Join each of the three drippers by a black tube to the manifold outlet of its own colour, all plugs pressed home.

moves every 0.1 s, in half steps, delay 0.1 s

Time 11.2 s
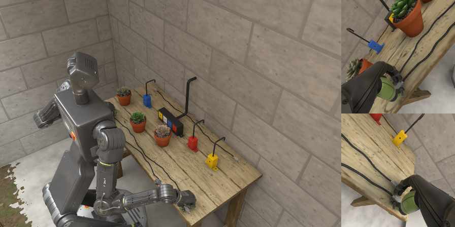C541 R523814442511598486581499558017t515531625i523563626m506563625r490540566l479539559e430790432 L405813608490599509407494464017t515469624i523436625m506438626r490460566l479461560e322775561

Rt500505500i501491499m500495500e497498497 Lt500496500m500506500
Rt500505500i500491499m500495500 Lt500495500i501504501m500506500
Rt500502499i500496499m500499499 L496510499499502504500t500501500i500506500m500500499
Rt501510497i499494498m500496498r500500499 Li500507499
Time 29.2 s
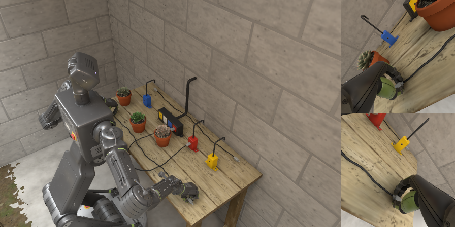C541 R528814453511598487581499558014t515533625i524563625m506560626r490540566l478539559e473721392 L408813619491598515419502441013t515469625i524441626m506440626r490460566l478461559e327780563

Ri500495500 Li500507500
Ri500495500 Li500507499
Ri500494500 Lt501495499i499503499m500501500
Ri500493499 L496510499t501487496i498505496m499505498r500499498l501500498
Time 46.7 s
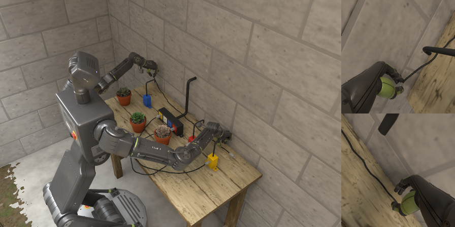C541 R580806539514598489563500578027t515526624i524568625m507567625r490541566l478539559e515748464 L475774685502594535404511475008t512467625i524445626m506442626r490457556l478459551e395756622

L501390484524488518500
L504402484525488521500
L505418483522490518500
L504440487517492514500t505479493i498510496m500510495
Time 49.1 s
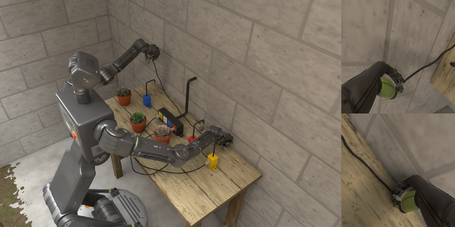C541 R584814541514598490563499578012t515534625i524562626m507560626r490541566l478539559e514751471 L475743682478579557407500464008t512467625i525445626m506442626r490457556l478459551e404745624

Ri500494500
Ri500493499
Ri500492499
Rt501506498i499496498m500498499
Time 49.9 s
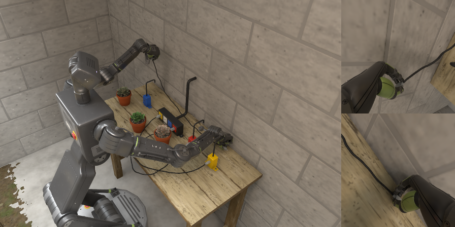C541 R583814540514598489563500578008t514535624i524557626m506560625r490540564l479539557e514751470 L475743682478579557406500465008t512467625i525445626m506442626r490457556l478459551e404745624

R493462496t502514495i498492497m500493497r500500497l501500498
R491466495l500500498
R493474496i498492497r500500497l500500498
R496484496l500500498
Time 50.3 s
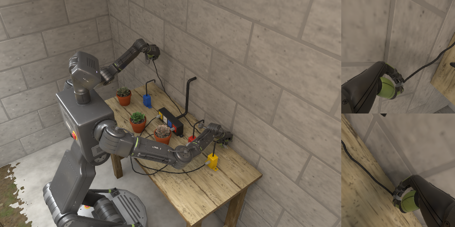C541 R582808539514598489563500578009t514535624i524557626m507560625r491540561l479540555e515749466 L475743681478579557406500465008t512467625i525445626m506442626r490457556l478459551e404745624

hold
Rr499501497l500501498
hold
R496494499
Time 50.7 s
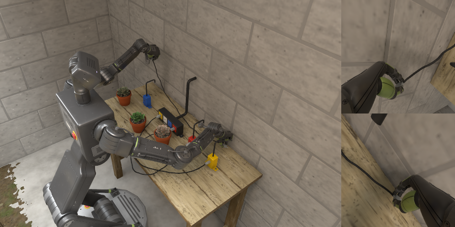C541 R582807539514598489563500578009t514535624i524557626m507560625r490541558l479540552e515749466 L475743682478579557407500465008t512467625i525445626m506442626r490457556l478459551e404745624

R496478499500498497500 L504498490
R494456497497498494500r500501499l500501499 L514500480500504500500
R490428496496496490500 L525502468499506499500
R487404496494496486500e514460477 L532504458499508499500
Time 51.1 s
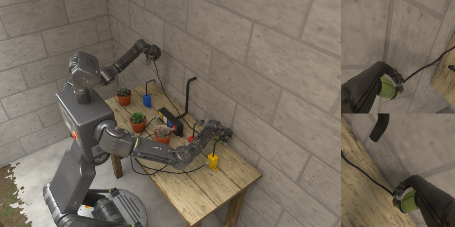C541 R581798539518598487561499579009t514535624i524557626m507560625r490542557l478541551e516746463 L479744678480579557406500467008t512467625i525445626m506442626r490457556l478459551e406745624

R484388499493494485500t502516495r500501499 L538506451497510500500
R482380502493494485500t502518494i498491497m499492497 L543508447496512499500
R479380508491494483500t503520493i498490496m499491496 L544510442496512499500
R476382513490492482500t503521493i497489496m499490496 L544514440496512499500
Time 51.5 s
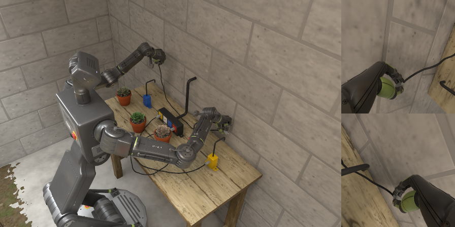C541 R579773540531594483557496582008t514535624i524557626m506560625r490543556l478542551e519736459 L488746667485581557403500475008t512467625i525445626m506442626r490457556l478459551e411747620

R470386526490492482500 L547518437494516497500
R461396541488492483500t502517494i498490497m500492497 L549522431491520497500
R449424565487492485500t502515495i499491497m500493497e506462564 L545532430489522497500
R441456585487492488500e501470583 L537544433486524498500
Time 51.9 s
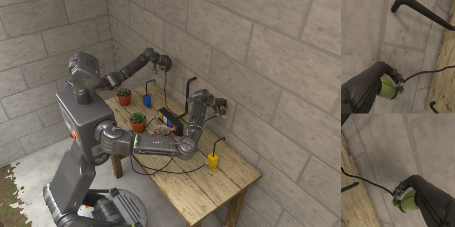C541 R571752548544587478551496586008t514535624i524557626m506560625r490543556l478542551e520727467 L499752652494584553401500488008t512467625i525445626m507442626r490457556l478459551e416751616

R430486594490488493500m499492497e495484584 L523554441484526499500
R423508592493482499500 L509556450482526499500
R418528580497474506500 L495554459482528499500
R414540567502468510500 L482554464482530502500
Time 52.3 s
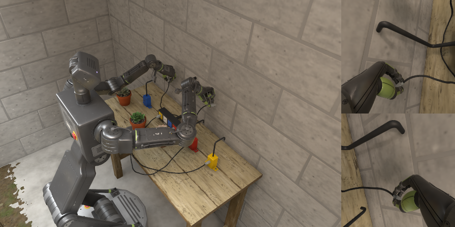C541 R556753568548585479539500592008t514535624i525557626m506560626r490543556l478542551e519727482 L503764640504590543400500509008t512467625i525446626m507442626r490457556l478459551e413758613

R410546560505466515500t502516495i497491497 L470554468480530503500
R409546555505466518500t502515495 L463552473480530503500
R408546553505464518500i498491497 L456548477482528508500t504480494
R406544552503464517500e488524524 L451540481485528510500t504481494
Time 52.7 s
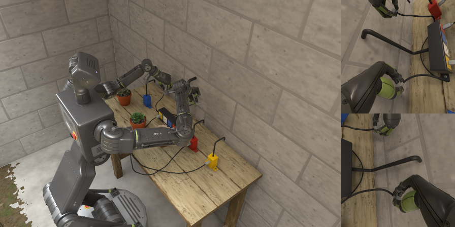C541 R536764582541591493514501599008t514535624i524557626m506560626r490543556l478542551e516734487 L496777634509596528405499531008t512467625i525446626m507442626r490457556l478459551e405764613

R404542549500466517500 L449530481490526513500
R401538546500466517500t503517494 L444522480495524517500
R395536538500464517500t502516495 L437512479499526521500t504480494
R393528528499462518500 L427506481505526527500
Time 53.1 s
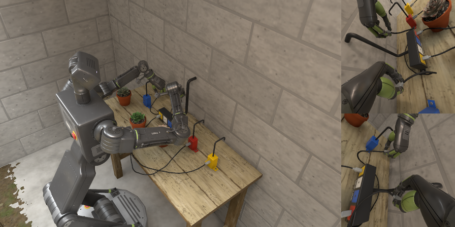C541 R513773593529596503487501599008t514535624i524557626m506560626r490543556l478542551e513739494 L483782630502597523414490549008t512467625i525446626m507442626r490457556l478459551e398765615

R393518508498460517500 L418502485512528531500t505478493i497509497m499510496
R398508488498460514500 L411502495519528535500t505476492i497511496m499511495
R426508462496466513500t503517494m500491496 L410504508528526535500t505475491m499512494e458466532
R462514439495472511500 L416508519533526535500i497512495e451454537
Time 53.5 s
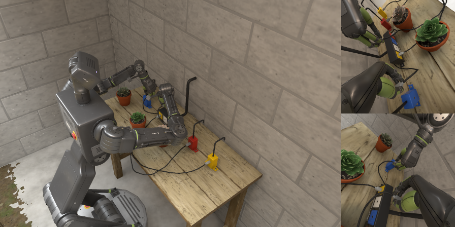C541 R492776591517598507459500591008t513535625i524556626m506560626r490543556l478542551e511743495 L464784630485591538431463562008t512466625i525445626m506442626r490457556l478459551e390761621

R497530425492474514500t503519493i498490496m500490496 L431520520535524533500e462460528
R519544425488474516500t503517494i498491496m500491496 L451536514536524532500e482480513
R523560450481472520500t503519493i497490496m499490496 L476548505529522528500
R516570480478472526500t503517495i497491497m499491497 L497554500522518524500
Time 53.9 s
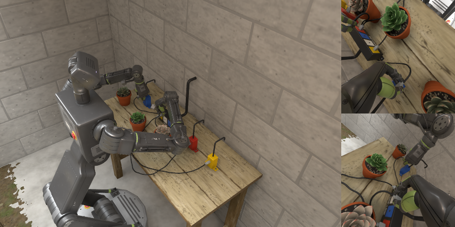C541 R493786577504600500441502581008t514535624i525556626m507560626r490543556l478542551e512748486 L452791634475573563454434559008t512466625i525445626m506442626r490457556l478459551e385756624

R510572496484478520500t503519494m499490496 L507556498515512519500t504478493i497510496m499511496
R510566496492488512500t503521493i498489496 L508550500510506515500t504481494i497509497m499509496
R508550491499496504500t503519493 L506536500504502510500
R508532488503500500500t502516494i498490496m499491496 L504522496502500507500
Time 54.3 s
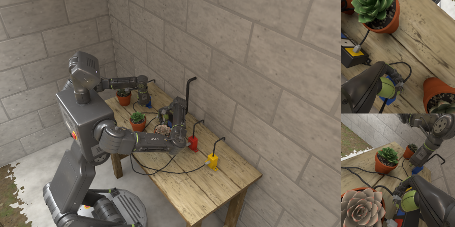C541 R494800576493599492432501574008t514535625i525556626m506560626r490543556l478542551e508753490 L454802635470565570466424556008t512467625i524445626m506442626r490457556l478459551e390759622

R507514493504502498500
L500500497
Ri498491497
hold
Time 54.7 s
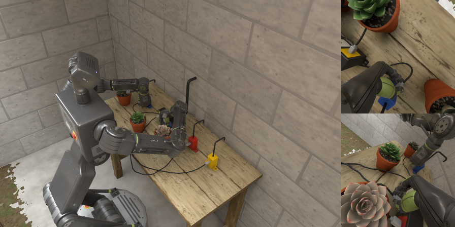C541 R495802576493600494433500574008t514534625i524556626m506559626r490543556l478542551e508755489 L454803635469564570468423556008t512467625i524445626m506442626r490457556l478459551e390759621

R499498499501500499500
R500498497506500494500 L501498499
R500500497511502488500 L503498500499500501500
R500502497515502481500e508500474 L506498500497500503500
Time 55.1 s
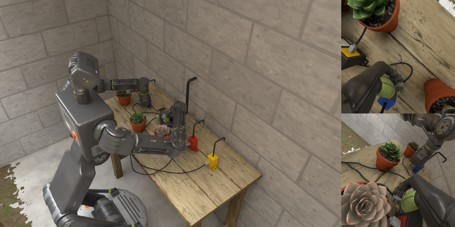C541 R495802576498600498433500575008t514535625i525556626m506559626r490543556l478542551e509755487 L454803635468564570468424556008t512467625i524445626m506442626r490457556l478459551e391759621

R500504497518502478500 L506498500497500503500
R499502499517502483500 L503498500499498504500
R499502499512502487500 L501498499
R503500500507502493500 L503498500499500501500
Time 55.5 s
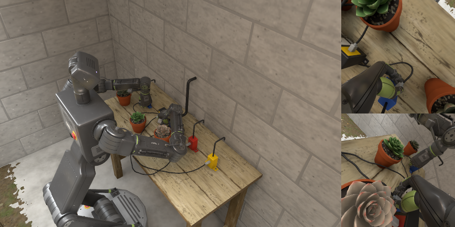C541 R496803576511599509435500576008t514535625i525556626m506559626r490543556l478542551e510756481 L455803635466565569469424557008t512467625i524445626m506442626r490457556l478459551e393759621

R504500501 L506498503
R506498503 L506498503
R506498503 L506498503
R507498504 L507496504t504480494i498510496m500510496
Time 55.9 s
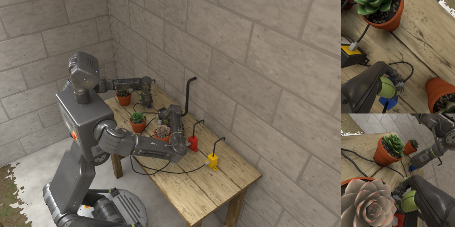C541 R497804577512599510435500576008t514535625i525556626m506559626r490543556l478542551e510756482 L456803636466565568470424557008t513467625i524445626m506442626r490457556l478459551e394759620

R509498503t502517495 L509496505t504478492i498511495m500511495
R510498504t502519494i497490496m500491496 L510498507t504476491i497512495
R511498505501500499500t502521493i497489496m500490496 L512498508t504475491m499512494
Rt502523492i497488495m500489495
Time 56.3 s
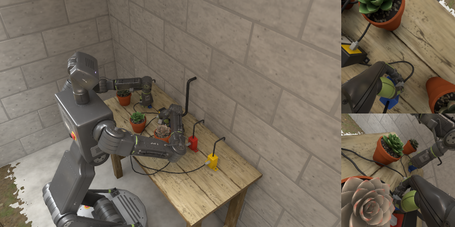C541 R498803578512599510435500576008t516535625i525557626m506559626r490543556l478542551e509756483 L457803637466565568470424558008t514466625i524444626m507442626r490457556l478459551e396759620

Ri497487495
R509498503
hold
hold
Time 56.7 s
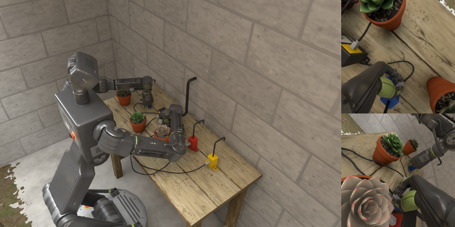C541 R498803578512599510435500576008t517536625i525558626m507559626r490543556l478542551e509756483 L457803637466565568470424558008t514466625i524444626m508442626r490457556l478459551e396759620

R513498504501498499500 L507498507
R518498504500494500500 L512496511500502500500
R518498504500492500500 L513494512
R521498504501494499500 L516494515501502499500
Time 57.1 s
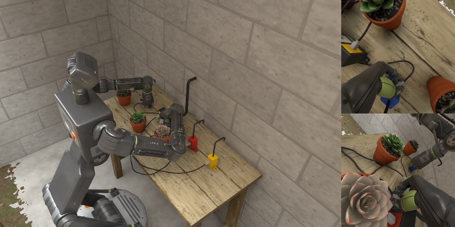C541 R499803578511599510432500573008t517536625i525558626m507560626r490543556l478542551e509755484 L457803637466565568471424558008t515465625i524443627m508441626r490457556l478459551e397758620

R526500505 L516494518
R528500505 L519492521
R531500508 L520492522
R534502508 L522492524
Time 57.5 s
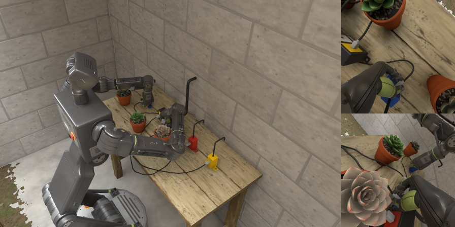C541 R500803578510599511430500571008t518538625i526560627m507561627r490543556l478542551e509755485 L458803638466565567472424559008t515463625i525441627m508439627r490457556l478459551e399758620

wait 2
R524500504
hold
R521500504 L516492515
R513500501501502499500 L509496508503500497500
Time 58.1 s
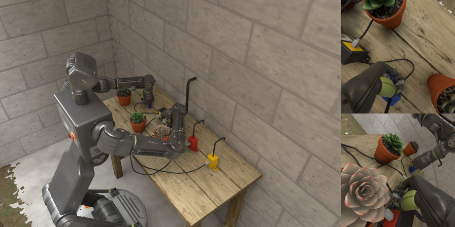C541 R501803579510599511430499571008t518539624i526561627m507562627r490543556l478542551e509755485 L458803639465566567472425559008t516462624i526440627m508438627r490457556l478459551e399757620

R500500497500500500500 L500498500501500499500
R493498496 L496500496
R489498495 L494502492500500500500
hold
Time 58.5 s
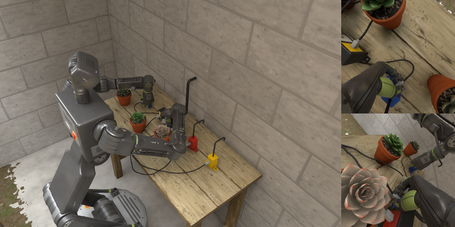C541 R500803579510599511430499572008t516537625i525559627m507560626r490543556l478542551e509755484 L458803638466566567472425560008t515465625i524443627m508441626r490457556l478459551e397758620

R491498495t500515495i497488496m499490496 L496498496
Rt501517493i497487495m499489495 L496498496
Rt501520492i497486495
Rm499488495
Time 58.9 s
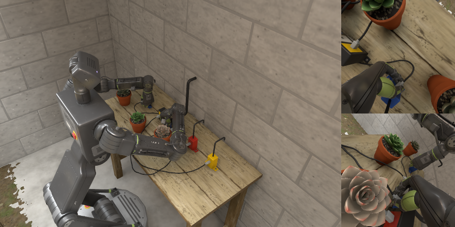C541 R500803579511599511430500572008t516536625i525558626m507560626r490543556l478542551e509756484 L458803638466566567472425560008t514465625i524443627m507441626r490457556l478459551e397758620

Rt501514495i498492497m499493496r500499502l500499501 Lt503484494i499508496m498508496r500501502l500501501
R496498496t500501498i499502498m500501498r500498506l500499503 L497498497t502498498i500497498m499498498r500502506l501501503
Rt500492499i500509499m500507499l501497506 Lt501507499i500490499m499492499r500501506l501502507
R496496499t500490499i500510499m500508499l501498507 L499498499t501508499i500489499m500491499r500502508l500501505
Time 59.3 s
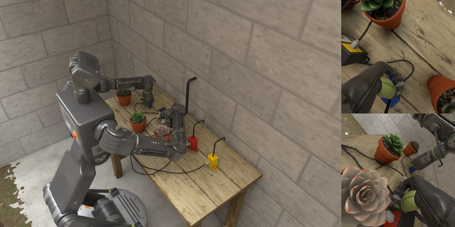C541 R499803578511599511430500572012t515534624i524560625m506562625r490541561l478540554e509756484 L458803638466566567472425560012t514467624i524441625m506439625r490459561l479460554e397758620

R499496499t500490500i499509500m500507500r500500502 L501498499t501509500i500491500m500492500r500501505
R500494500t500496500i499503500m500503500r500500502 L503494497t500504500i500496500m500497500l500500502
R496480499496500502500r500500502 L503484489500502494500i500500501r500500501
R490460496494498503500m500499500r500500502l500500501 L501470479500502489500m500501500r500500501
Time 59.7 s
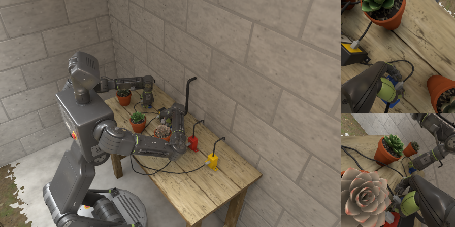C541 R499802578510599509430500571028t515526624i524568625m506568625r490541563l479539559e509755485 L458802637467566567471425560027t515474624i524432625m506432625r490460565l478461558e396758620

R487434496496498502500r500500502 L502446472500504483500i500501500l500500501
R490414493496500502500r500500502e517456508 L506424470500504480500e486476517
R494406486501506499500 L500410480499500477500e479458527
R495410476508514494500t500493500i500507500m500508500 L490408490499494475500t500506500i500493500m500493500e465446533
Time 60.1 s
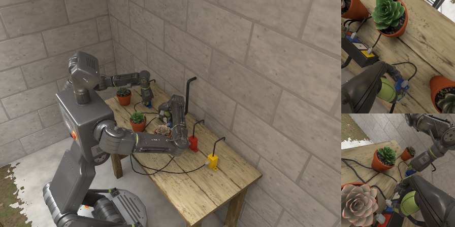C541 R497785577510599508431501572027t515526624i523567625m506567625r490540566l478539560e513747485 L459788632479571567462430561026t515474624i524433625m506432625r490460566l478461559e392753624

R492428468511522494500t500486500i500514500m500515500 L473422499501486473500t500514500i500485500m500486500e448456528
R492444462513530493500 L461436507502482472500
R491456461513532493500 L455448512504480470500
R489462462511532494500m500502500 L454454514504478470500m500497500
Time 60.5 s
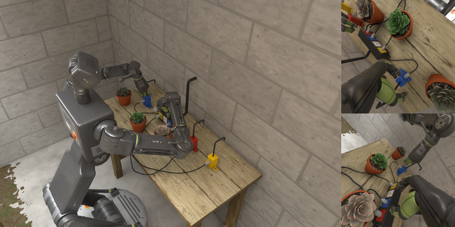C541 R496772570518597514447498585053t515513624i524581625m506582625r490541566l478539560e517743474 L452773633486573566441440554053t515487624i524419625m506419625r490460566l478461559e378746629

R489466462511532494500 L454458514502476472500
R489468465510532493500 L454460514502476472500
R489470465510532493500 L454462514504478473500
R489474465510530493500 L455466512502480474500
